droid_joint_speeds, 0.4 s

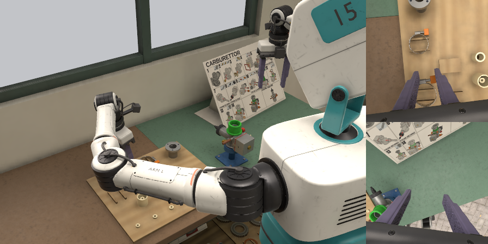R joints 107 15 -100 38 -76 100 -141, 622 -211 249, 0 0 -100, -28 -96 0, 74. L joints 78 48 -74 62 -90 86 -59, 581 363 75, 7 -20 -98, -95 -31 0, 36. Torso joints 388. Base. Camera -437 557 914, 78 -30 -55, -36 -93 1

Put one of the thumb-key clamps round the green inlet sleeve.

[0.00, 0.00, 0.00, 0.01, 0.00, 0.00, 0.00, 0.42, 0.19, -0.21, 0.02, 0.39, -0.06, 0.14, 0.88, 1.00, 0.000, 0.000, 0.000, 0.000]
